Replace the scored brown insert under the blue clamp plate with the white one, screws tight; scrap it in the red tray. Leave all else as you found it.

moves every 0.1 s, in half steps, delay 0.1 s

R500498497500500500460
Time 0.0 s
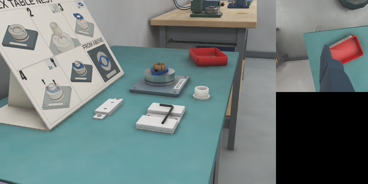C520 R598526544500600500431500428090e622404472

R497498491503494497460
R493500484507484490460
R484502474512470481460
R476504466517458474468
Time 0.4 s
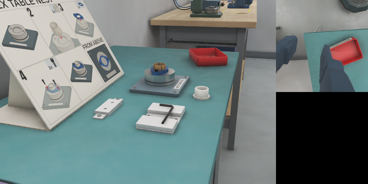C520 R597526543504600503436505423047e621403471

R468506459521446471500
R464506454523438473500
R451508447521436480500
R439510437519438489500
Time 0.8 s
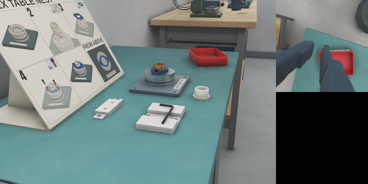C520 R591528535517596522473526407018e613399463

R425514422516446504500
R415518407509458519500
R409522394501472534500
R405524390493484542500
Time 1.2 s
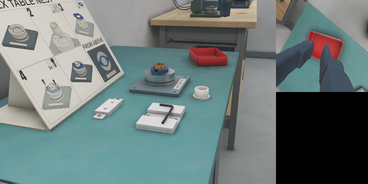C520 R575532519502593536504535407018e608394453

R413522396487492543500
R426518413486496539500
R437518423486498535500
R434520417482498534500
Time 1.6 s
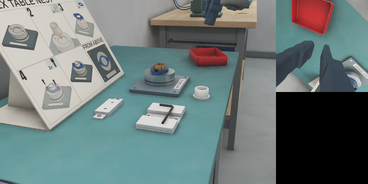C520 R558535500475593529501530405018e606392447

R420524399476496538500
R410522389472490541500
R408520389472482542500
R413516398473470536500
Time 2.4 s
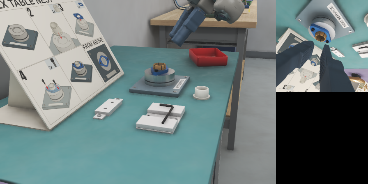C520 R527543461438577485525501403018e592402450

R493500487496486505500
hold
hold
hold
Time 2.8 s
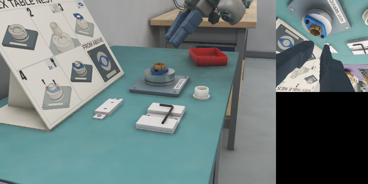C520 R526543459437574477534500406018e590405452

hold
hold
hold
R503496499
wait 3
R498504471497488501500
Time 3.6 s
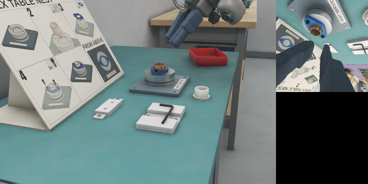C520 R526543459437574477534500406018e590405452

R493512440496476505500
R488522402493460508500
R485526379491448509500
R486528363488438509500
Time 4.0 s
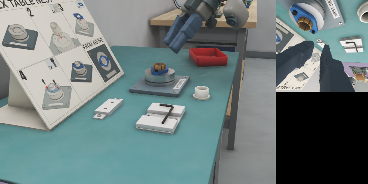C520 R524545448439572466548499412018e586408452

R487528358488434511500
R488532362487434513500
R489534370487438512500
R491542387490452510500
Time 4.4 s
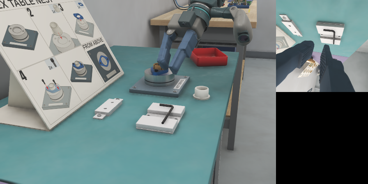C520 R521552421456564437581498441018e573419448

R492546410493468508500
R493544439495482504500
R493536466
R497520486
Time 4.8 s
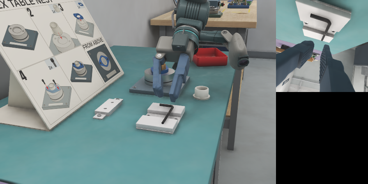C520 R519561402471559424593500464018e561431441

R501506496
hold
hold
R503506501501500502497
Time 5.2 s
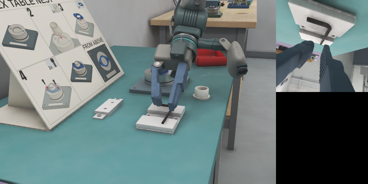C520 R518564400472558424594500465018e559434440

R504514501
R505522502
R505522502502502499500
R503518503
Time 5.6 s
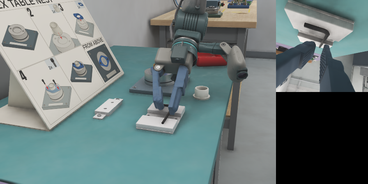C520 R518567400471558424594500465015e558437440

R502512499
hold
R502500499
R502500499500500500485
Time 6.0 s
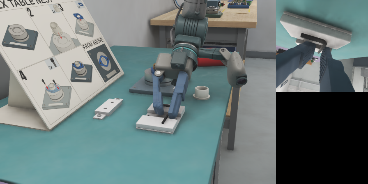C520 R518570400471559425593500464015e557439441

hold
hold
hold
hold
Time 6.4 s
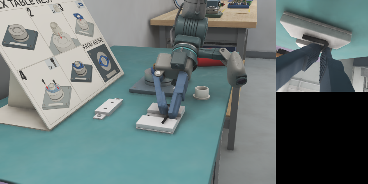C520 R518570400471559425593500464004e557439441

hold
R501486504500502500500
R499470509497508497500
R498456522490518491500
R497454536481530486500
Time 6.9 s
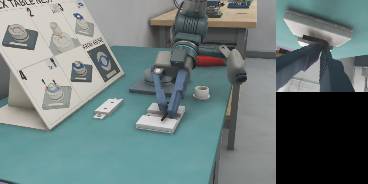C520 R518567401470559425592499462004e558437441

R493456553471542479500
R491462564463552474500
R488468575457558472500
R487470581453560474500
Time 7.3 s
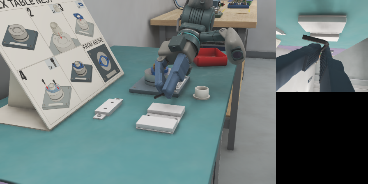C520 R516559411457551425577477440004e564434449

R485470585451560475500
R485470588449558478500
R485468590445556480500
R486468594441554483500
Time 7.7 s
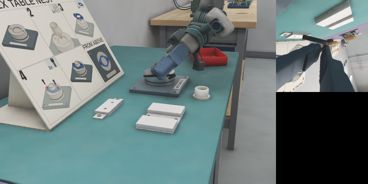C520 R513554428435537433541443429004e570437460

R485466597439554486500
R484466601438552490500
R485464604436548494500
R485466606436546497500
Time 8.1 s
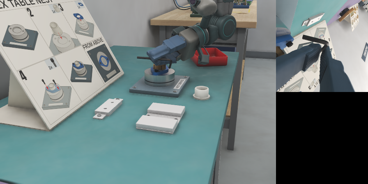C520 R509547448416520449510413451004e576441470

R488476601442538502500
R493490586452532505500
R498508567466522505500
R501520546478514504500
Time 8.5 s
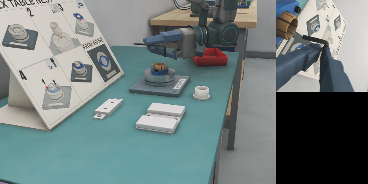C520 R507543468405502468501401489004e580448477

R504526526
R504524511
R503514503
hold
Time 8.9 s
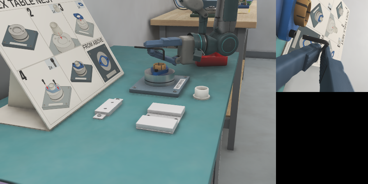C520 R507548475404498474503400499004e581456480

hold
hold
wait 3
R501496496
hold
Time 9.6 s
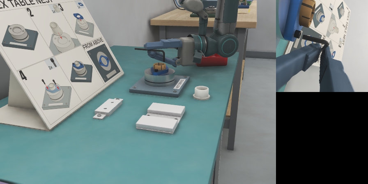C520 R507549476404498474503400498004e581456480

hold
R500498498
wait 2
R498500500494500501500
R494502501489498502500
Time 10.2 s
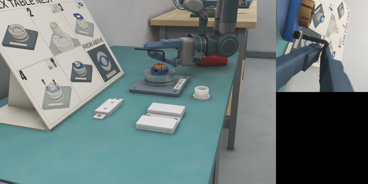C520 R507548475404498474503400499004e580456480

R494502501
R498500500
R502502499
R502504499
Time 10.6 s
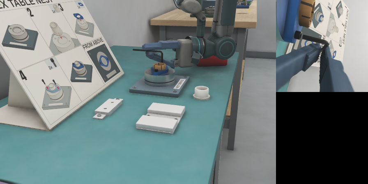C520 R506549476404496473503400503004e580458480

R500504498
R500504498
R500504498
hold
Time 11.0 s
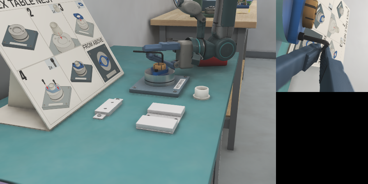C520 R506550476404496473503400503004e580459481

R500500498
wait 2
R500498498500500500510
R500496498500500500509
hold
R502496500
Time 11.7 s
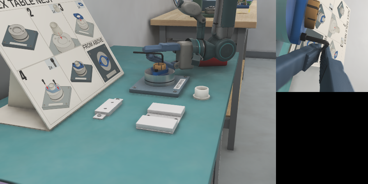C520 R506551476404496473503400504006e580460481

R505496507
R508494518
R512482527502502500500
R513470534505504497485
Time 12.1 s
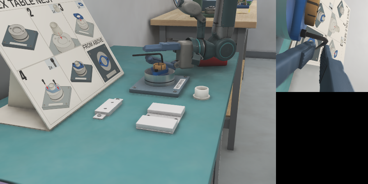C520 R507551477404496473503400503015e581460481

R507464532515510487500
R500466529525518477500
R494476521540526463500
R494490515553528450500
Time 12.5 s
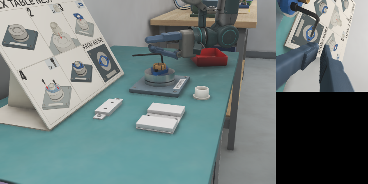C520 R508545484402506480495400494000e585448481

R497502510562524439500
R503508508564518433500
R506508506562508429500
R508506505556498425500
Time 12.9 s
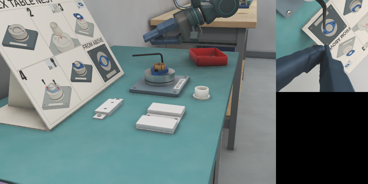C520 R507545487411546506455420460000e583423465

R506504499550484425500
R506502493542472428500
R505500493528472447500
R502498497517478464500
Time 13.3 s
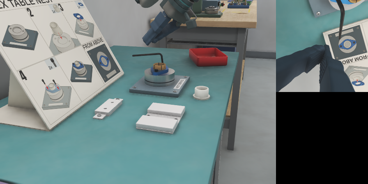C520 R509547487442578522432469433000e581410449

R503500500510482475500
R501496501510484477500
R503498500510484479500
R503498495510484478500
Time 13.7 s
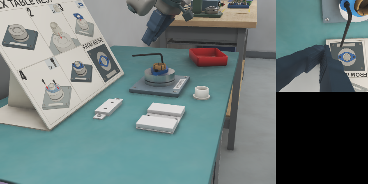C520 R509546488458588523439492421000e579409445

R506500498508476465500
R507500503509466447500
R504500495503462440500
R502500490495468444500
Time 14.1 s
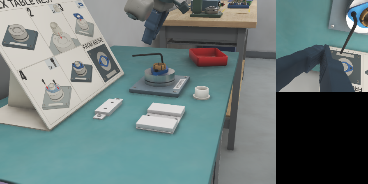C520 R509547488475594523453509412000e577411443

R501500480488480457500
R499502477485490473500
R499500482490498486500
R501500489495500495500
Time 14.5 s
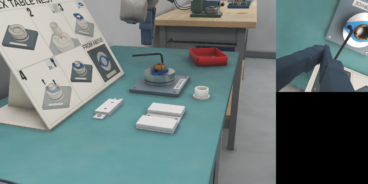C520 R509547485501599516472515405000e570418442

hold
hold
hold
hold
hold
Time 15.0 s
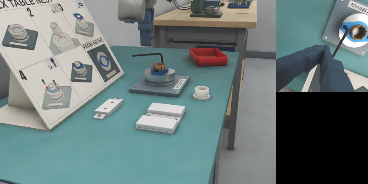C520 R508548483504599513473514405000e569419442

R504496501
R505496503
hold
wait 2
R503530497
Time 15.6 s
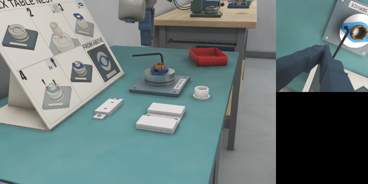C520 R509548484504599513473514405000e570419443

R503556495
R496550487
R488516478
R485496469
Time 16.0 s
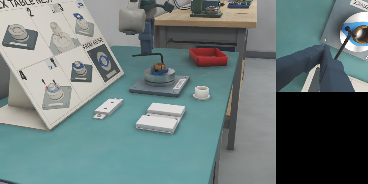C520 R508556483504599513472514405000e566424443

R488496464
R493498460500502500500
R500498456
R511496449
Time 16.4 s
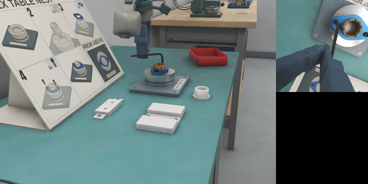C520 R506556476504599513472514405000e565424440

R523496441
R549498440498502501500
R572496446
R593496475500504500500
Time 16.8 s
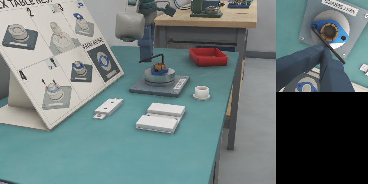C520 R510556464504599513471514405000e566419434

R597496509
R582498542
R557498564498502499500
R524498572498504499500
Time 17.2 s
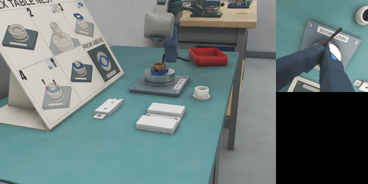C520 R527556464504599514470514406000e572411435

R497498572500504500500
R464498564502504499500
R438498548
R415496512
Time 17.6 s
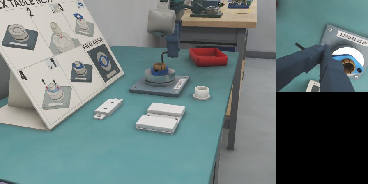C520 R527556479504599512467513406000e574414443

R411496473500502500500
R433496447
R466496438501502502500
R503496431501502502500
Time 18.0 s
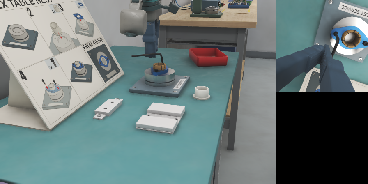C520 R511556476505599512466513407000e567422441

R530496428501504502500
R560498442
R582498468
R591498509500502500500
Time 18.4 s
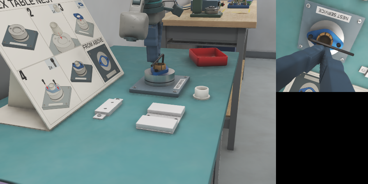C520 R515556463505599513464514408000e567416433

R583496544
R554496563497504499500
R522498569
R486498570499504498500
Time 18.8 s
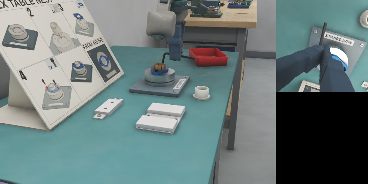C520 R530555469505599513463513408000e574411438

R466498565
R472496542
R489496515
hold
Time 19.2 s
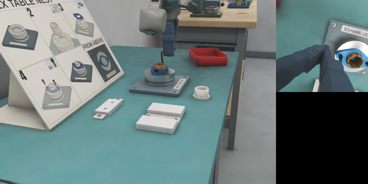C520 R526556481506599512461513409000e573416444

hold
hold
R461498501501502502500
R422498495
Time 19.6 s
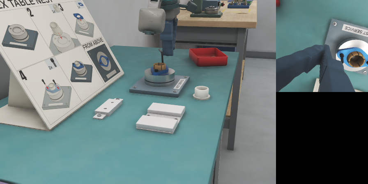C520 R525555481506599512461513409000e573416444

R415498473500502500500
R441498447500502500500
R474496429501502502500
R502496425501502502500
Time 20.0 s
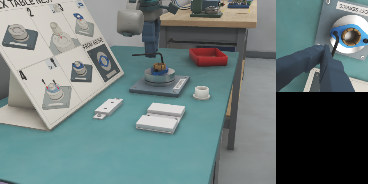C520 R511556476506599512460514409000e567422441

R535496430500502500500
R564498446500504500500
R587496479
R597498515498502501500
